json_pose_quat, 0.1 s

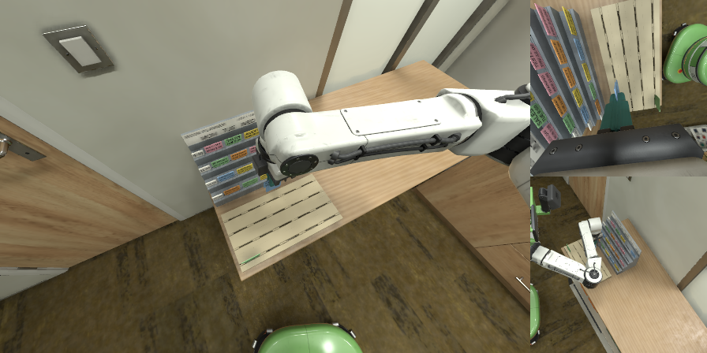R 708 153 195, 0 0 -100, -93 -37 0, 1. Base. Head -4 62. Camera 506 190 595, 47 -4 -88, -8 -100 0
{"arm": {"position": [0.708, 0.153, 0.195], "rotation": [0.001, 0.828, -0.561, -0.002], "gripper": 0.001}, "base": [0.000, 0.000, 0.000], "head": [-0.076, 1.081]}

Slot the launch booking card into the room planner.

{"arm": {"position": [0.761, 0.150, 0.202], "rotation": [0.000, 0.827, -0.561, 0.000], "gripper": 0.000}, "head": [-0.077, 1.081]}
